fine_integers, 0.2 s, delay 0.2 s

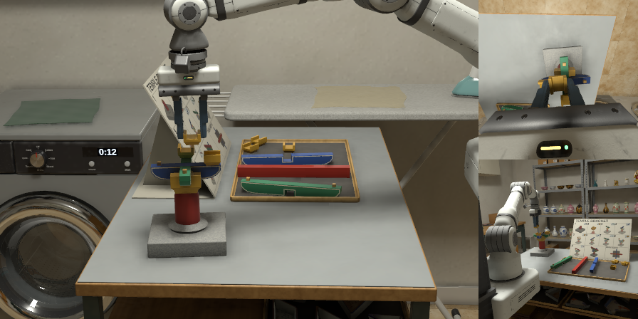R 739 229 237, -1 0 -100, 99 11 -1, 32. Base. Camera 534 1645 648, 8 -95 -31, -100 -8 -2
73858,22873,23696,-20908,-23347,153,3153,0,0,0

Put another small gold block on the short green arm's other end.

75336,25074,21059,-20922,-23356,59,2553,15,0,0
